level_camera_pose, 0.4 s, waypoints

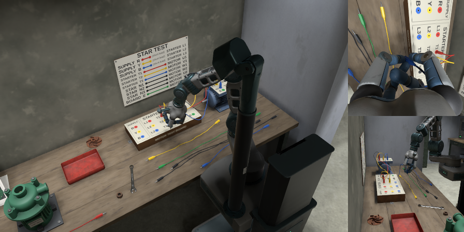R -80 1084 1148, -25 95 18, 36 -8 93, 0, tips 0 -16 157, 23 0 160, 0 -23 98, 0 0 148. Base. Camera 2006, -4 67 74, 100 7 0
R480771537475595518536492593000t500500500i500500500m500500500r500500500 B500500500

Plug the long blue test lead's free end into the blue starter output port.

R482772553466590527515476596000i483500493m500499500r507500496
